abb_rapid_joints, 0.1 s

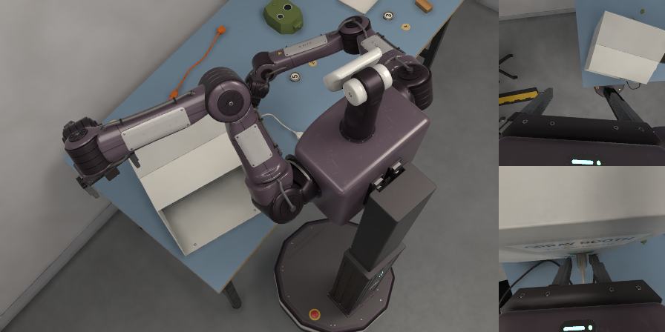R joints 69 21 -92 84 -51 -10 65, 497 70 176, 12 45 -88, 98 -18 4, 38. L joints 150 -4 103 90 84 59 -172, 371 490 598, 0 0 -100, 0 -100 0, 110. Torso joints 888. Base. Camera -274 497 1700, 37 -22 -90, -64 -77 -7
T_ROB_R: MoveAbsJ [69.1,20.7,-91.7,84.3,-51.1,-10.3,64.7], vmax, fine, tool0;
T_ROB_R: g_MoveTo 38.1;
T_ROB_L: MoveAbsJ [149.5,-4.3,102.9,90.3,83.9,59.1,-172.1], vmax, fine, tool0;
T_ROB_L: g_MoveTo 110.0;
Set_torso [887.6];
Set_base [0.0,0.0,0.0];

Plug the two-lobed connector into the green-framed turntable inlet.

T_ROB_R: g_MoveTo 50.4;
Set_base [0.0,0.1,0.0];
